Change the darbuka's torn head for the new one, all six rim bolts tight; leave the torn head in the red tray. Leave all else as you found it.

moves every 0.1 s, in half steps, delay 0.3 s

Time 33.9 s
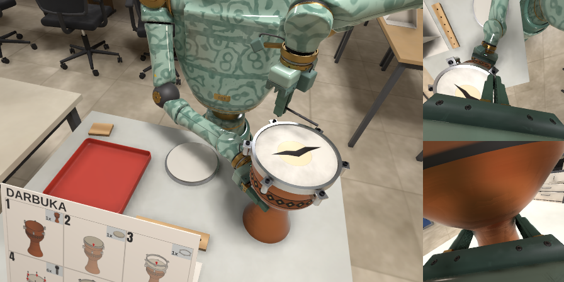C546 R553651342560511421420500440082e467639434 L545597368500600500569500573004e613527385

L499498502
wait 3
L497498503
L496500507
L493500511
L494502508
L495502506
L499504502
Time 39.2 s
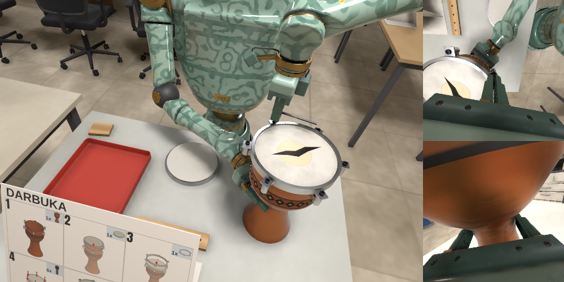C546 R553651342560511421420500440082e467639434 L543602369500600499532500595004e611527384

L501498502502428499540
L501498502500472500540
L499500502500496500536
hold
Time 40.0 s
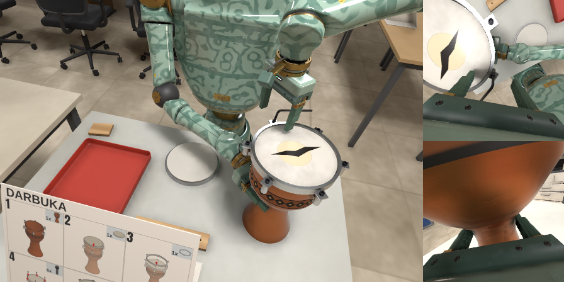C546 R553651342560511421420500439082e467639434 L543602369500600500448500585080e611527384

L563494571500544500500
L530496564500546500500
L506498548502546499500
L503500537502546499500
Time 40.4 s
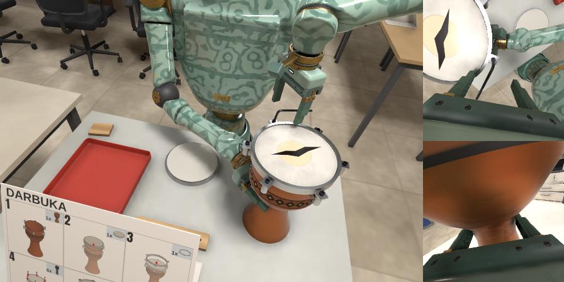C546 R553651342560511421420500439082e467639434 L553601377500600500462500593080e620529388

L496500535502546499500
L486500536500546500500
L466500533500546500500
L447498524500544500500
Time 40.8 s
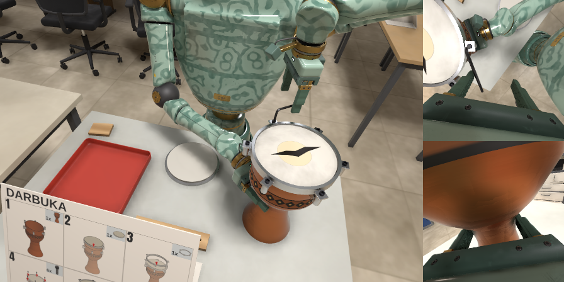C546 R553651342560511421420500439082e467639434 L555601387500600500499500600080e625532391

L427498493500544500500
L418500458500544500500
L435500423501546502500
L468500401501546502500
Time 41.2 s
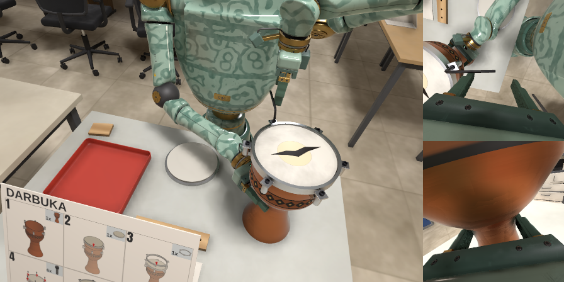C546 R553651342560511421420500439082e467639434 L547601392501600499527500596080e619530387

L522500385501544502500
L569500388498544501500
L615500424498544501500
L641498474498544501500
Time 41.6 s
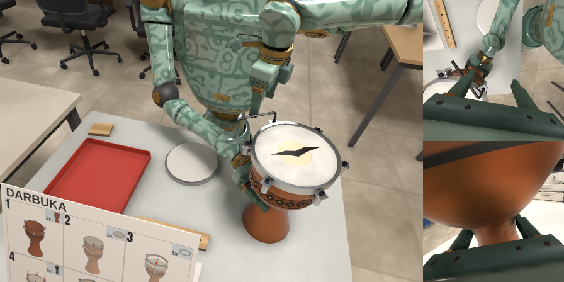C546 R553651342560511421420500439082e467639434 L536601376500600500557499582080e607534378

L624498532498544501500
L586498570498544501500
L530498591499538498500
L484500593501530498500
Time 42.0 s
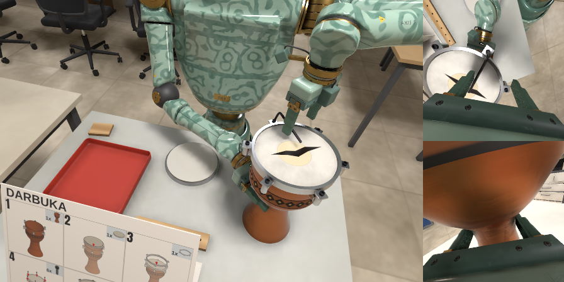C546 R553651342560511421420500440082e467639434 L560601363499600500580501560080e626546383

L437500575501518498500
L406500549e413450439
L398498508e401454436
L407498467e411474445
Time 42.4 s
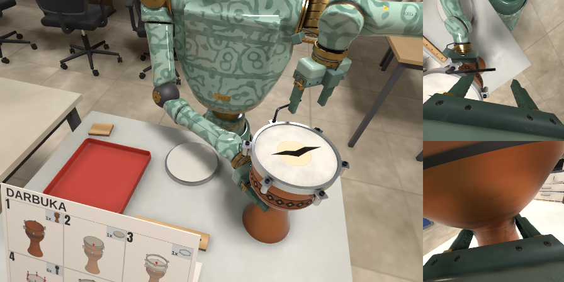C546 R553651342560511421420500440082e467639434 L563601381500600499593501538080e636549392

L432500426
L463500398
L515500389
L564500401
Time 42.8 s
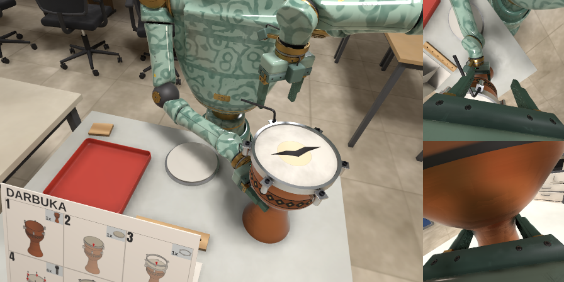C546 R553651342560511421420500440082e467639434 L542601378501600500593499536080e614541378

L607500447
L623498499
L604498554
L569498592
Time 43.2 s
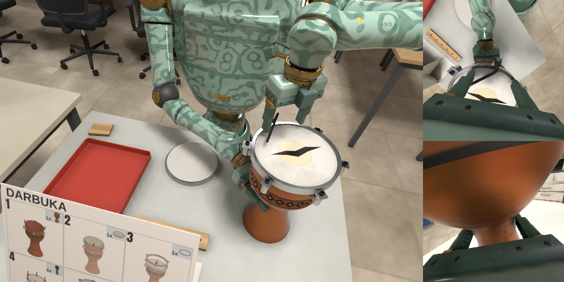C546 R553651342560511421420500440082e467639434 L549601360500600501593500536080e617546377

L518498607
L471498605
L426498574e442452459
L399500541
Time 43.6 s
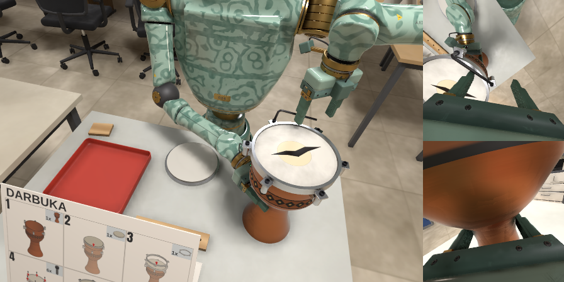C546 R553651342560511421420500440082e467639434 L567601372499600499593501536080e635551391

L396500500
L410500464
L439500422
L472500393
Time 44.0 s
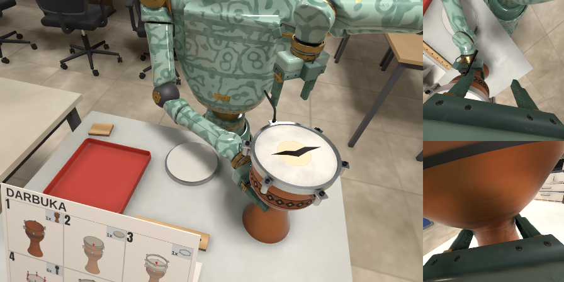C546 R553651342560511421420500440082e467639434 L549601384501600499593500536080e621542381

L527500389
L576500406
L612498456
L622498509
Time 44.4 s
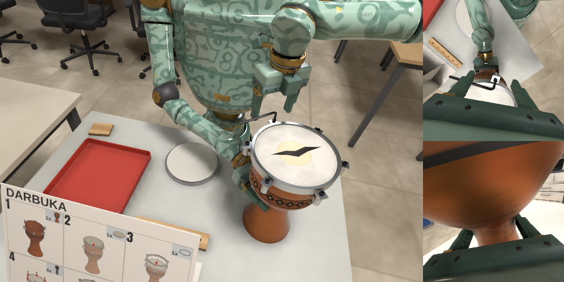C546 R553651342560511421420500440082e467639434 L541601368500600500593499536080e613543376

L599498564
L560498597
L506498609
L462498601
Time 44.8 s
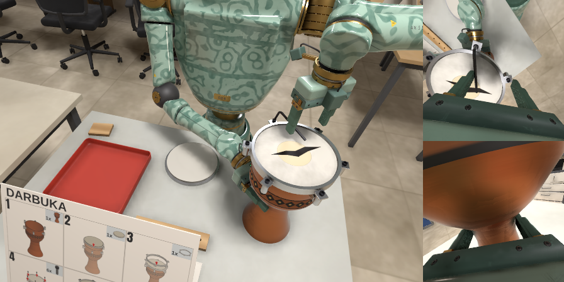C546 R553651342560511421420500440082e467639434 L563600362499600500593501536080e628550384

L421500570e436450454
L399500532
L399500491
L413500455
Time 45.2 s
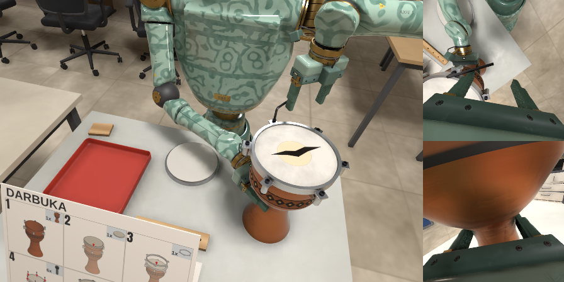C546 R553651342560511421420500440082e467639434 L561600382500600499593501536080e635549391

L446500416
L478500392
L522500399
L556498423
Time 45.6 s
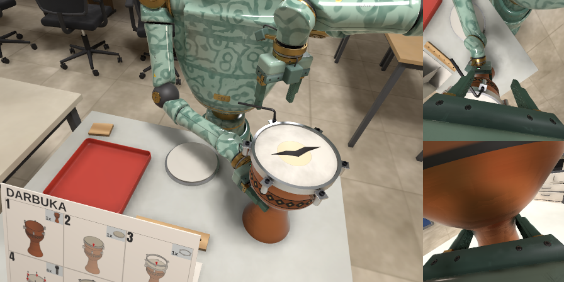C546 R553651342560511421420500440082e467639434 L542600378501600500593499536080e616541379

L572496455
L568496484
L550496506
L532494516
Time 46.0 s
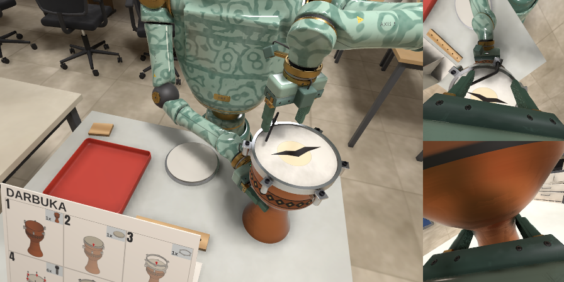C546 R553651342560511421420500440082e467639434 L548600360500600500593500536080e616546377

L513492515
L499492511
L480494508
L464498511502500499500
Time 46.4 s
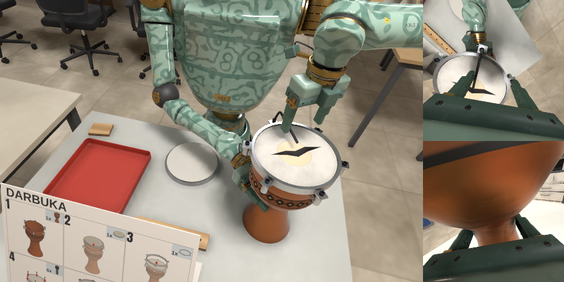C546 R553651342560511421420500440082e467639434 L557599361500600500593501537080e626548383

L443504525514500506500
L432506539526500511500
L450506530521500508500
L479502513
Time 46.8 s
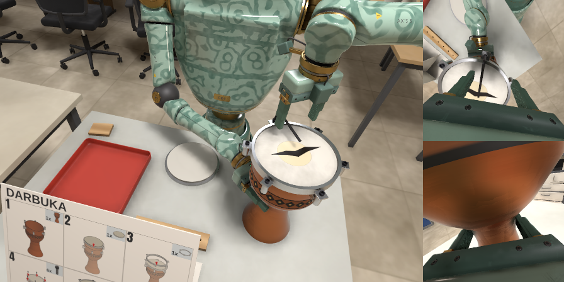C546 R553651342560511421420500440082e467639434 L552599363500600501593500536080e623547381

hold
hold
L501498502
hold
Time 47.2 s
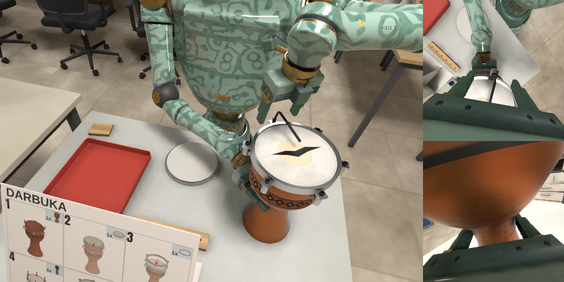C546 R553651342560511421420500440082e467639434 L544600368495599513593500536080e617547377

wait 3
L501498502500500500460
L501498502500500500460
L501500502500500500460
L501500502500500500460
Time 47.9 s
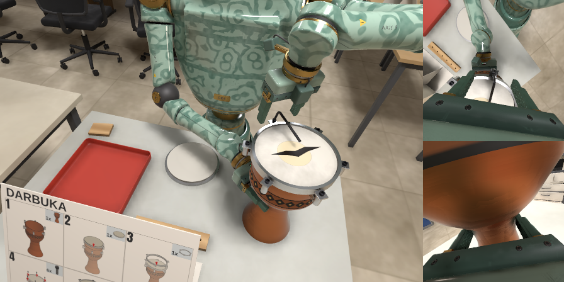C546 R553651342560511421420500440082e467639434 L544600368495599513593500537066e617547377

hold
hold
L501498502495474497500
L501498504489428493500e503464516
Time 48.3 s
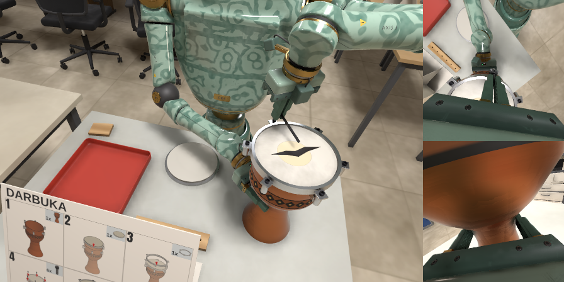C546 R553651342560511421420500440082e467639434 L544600368495599513593500537005e617547377

L502498506486394488500
L502498506489382484500
L502498506494380487500
L502498506498378492500
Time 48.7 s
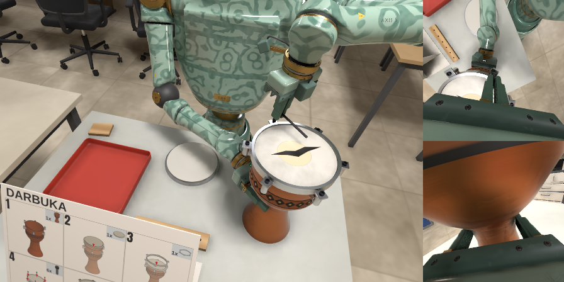C546 R553651342560511421420500440082e467639434 L544600368495600506576500565004e618544379

L502498506499378496500
L499498504499378498500
L499498504499406498500
L501498502500452500500
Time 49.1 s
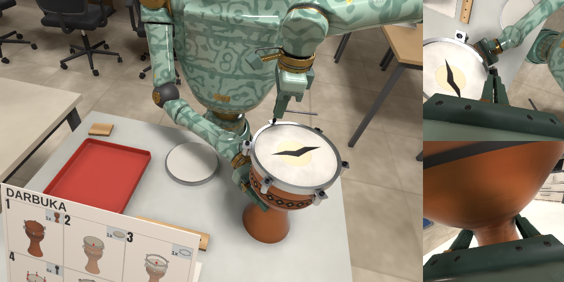C546 R553651342560511421420500440082e467639434 L544600369500600500499500600004e615533382

L501498502
hold
hold
L501494502
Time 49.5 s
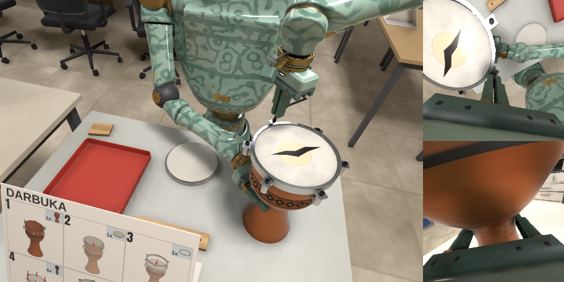C546 R553651342560511421420500440082e467639434 L544599370500600500448500585004e612527385

L500488500
L498482501
L498480499
L486484488500506500500e488506489
L472490471500512500500e474512476
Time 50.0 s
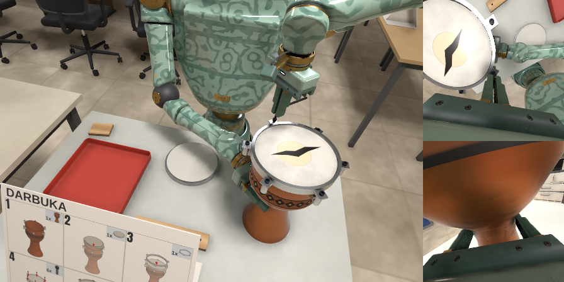C546 R553651342560511421420500440082e467639434 L544598370500600500448500585004e612526386

L451498448500518500500e449516463
L438500431500522500500
L435504430498524501500
L444504439498522501500
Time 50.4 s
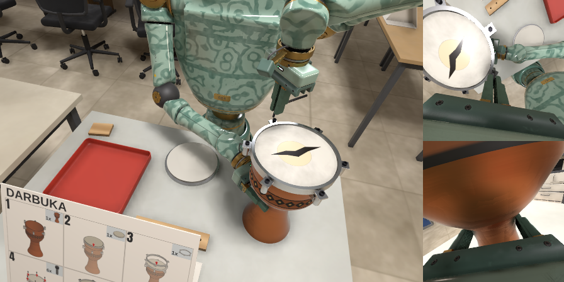C546 R553651342560511421420500440082e467639434 L540595365500600500453500588004e607527382

L463512461498516501500
L482520480498510501500
L494516493
hold
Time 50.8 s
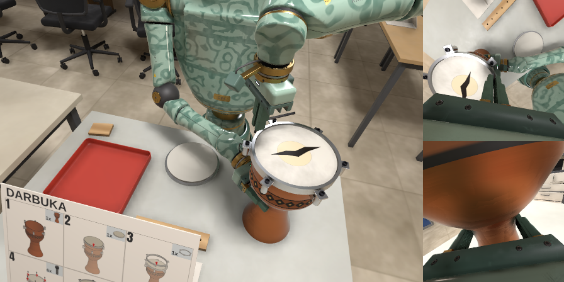C546 R553651342560511421420500440082e467639434 L529596353501600501466499594004e596531376

hold
hold
L498500501500502500500
L498502501
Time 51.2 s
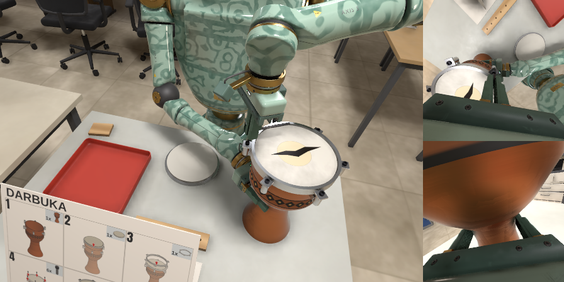C546 R553651342560511421420500440082e467639434 L526599350501600500470500596004e593533374

L498504501
L501506502
L501506502
L501504502
L501504502
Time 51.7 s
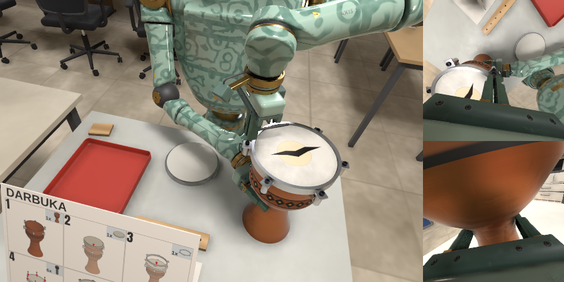C546 R553651342560511421420500440082e467639434 L526599350501600500471500596004e593534374

hold
hold
L499500502500452500500
L499498502500402500500
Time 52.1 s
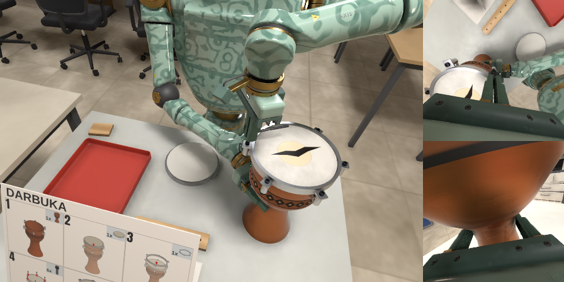C546 R553651342560511421420500440082e467639434 L526600350500600500471500596004e593534373

L497498503500380500500e483470513
L497498503499378498500e492486507
L497498503499380498500e496496501
L497498503498388501540e499502498
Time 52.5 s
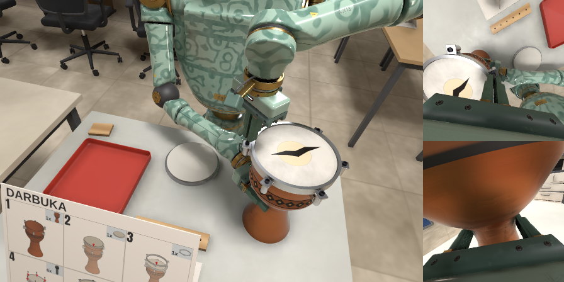C546 R553651342560511421420500440082e467639434 L526600351500600500425500567004e592529376

L497498503498428501540
L499498502500470500540
L500498500500494500540
L500500500500500500535
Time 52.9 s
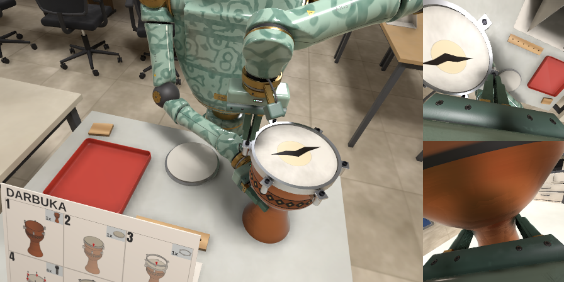C546 R553651342560511421420500440082e467639435 L525600351500600500400500502019e591529376

hold
L498500509500504500500
L493502548500520500500
L484506586501536502500
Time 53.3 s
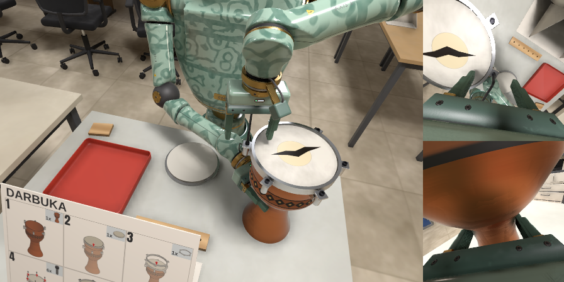C546 R553651342560511421420500440082e467639435 L525600351500600500400500496079e591529376

L471504584501544502500
L460500556500546500500
L462500532502546499500
L469500522502546499500
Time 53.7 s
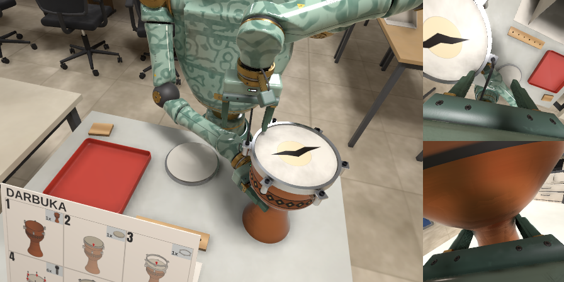C546 R553651342560511421420500440082e467639435 L523601362500600500401500513079e591528376

L469498516501544502500
L464498507500544500500
L456500486500546500500
L454500466500546500500
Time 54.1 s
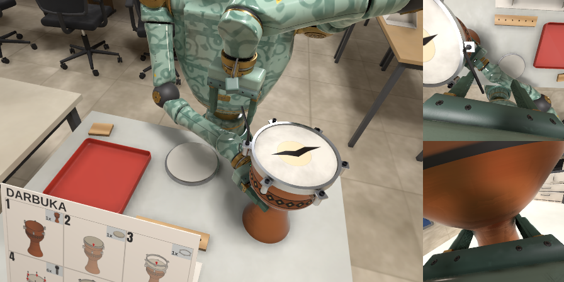C546 R553651342560511421420500440082e467639434 L516601368500600500411500545079e586529375

L470500434501544502500
L496500409501544502500
L537500407498544501500
L574500426498544501500
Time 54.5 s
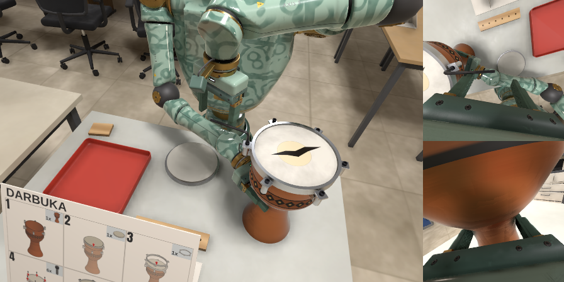C546 R553651342560511421420500440082e467639434 L507601364501600500430500571079e579534372

L612498464498544501500
L631498506500546500500
L620496564500546500500
L588498611500544500500
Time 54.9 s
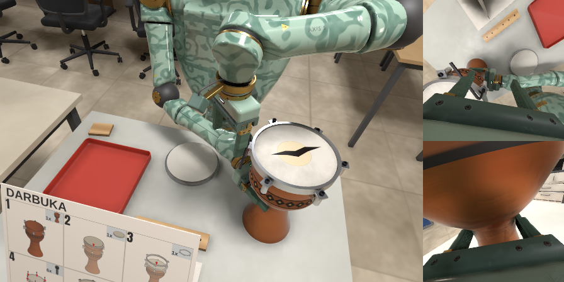C546 R553651342560511421420500440082e467639434 L517601347500600500456500590079e583543368

L533498624499544498500
L481498610501544498500
L434498572501540498500
L408500534502532499500
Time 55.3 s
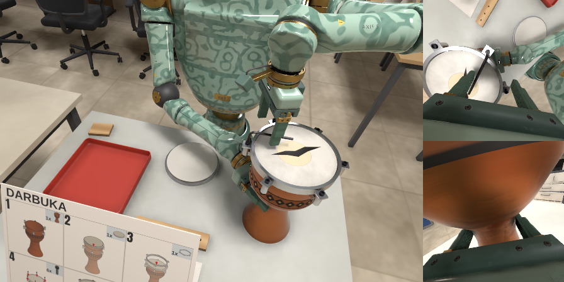C546 R553651342560511421420500440082e467639434 L538601361499600499487501599079e608546373

L401500484502518499500
L412500443
L443500415
L482500405
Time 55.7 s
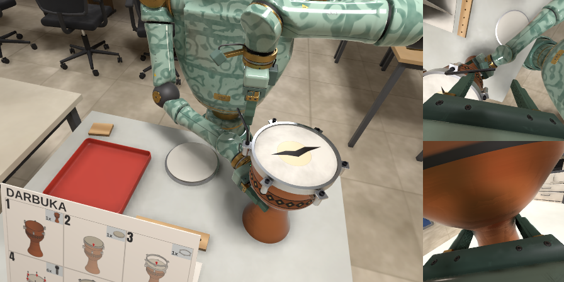C546 R553651342560511421420500440082e467639434 L524601373500600499514501599079e599543371

L530498405
L571498418
L605498460
L618498511
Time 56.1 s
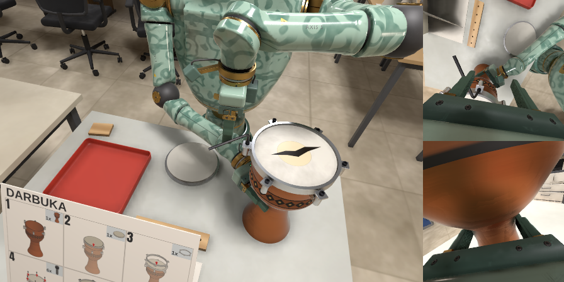C546 R553651342560511421420500440082e467639434 L517601353501600501515499599079e588547367

L597498567
L559498607
L502498618
L453498606e462476491
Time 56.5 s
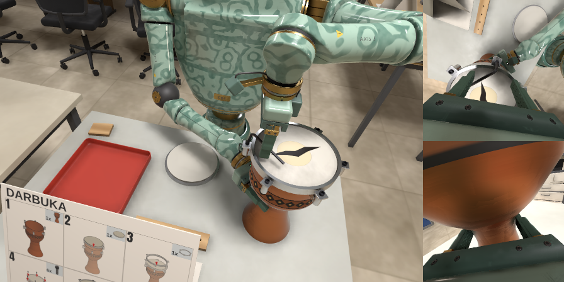C546 R553651342560511421420500440082e467639434 L537601350500600500514501599079e603549370

L412500568e412480472
L393500526
L396498475
L414498436
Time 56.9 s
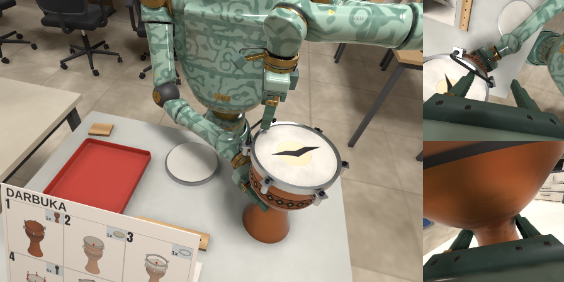C546 R553651342560511421420500440082e467639434 L535601372500600499514501599079e609546373

L450500411
L488500403
L538500409
L576500425
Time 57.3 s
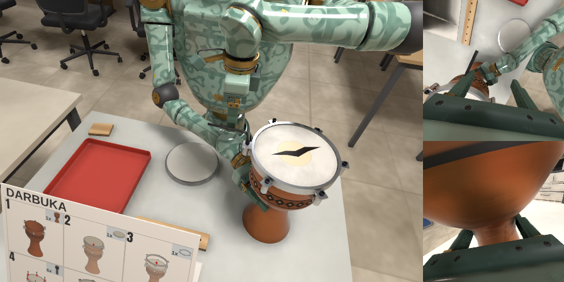C546 R553651342560511421420500440082e467639434 L516601365501600500514500599079e589545368

L608498470
L617498521
L592498577
L548498611
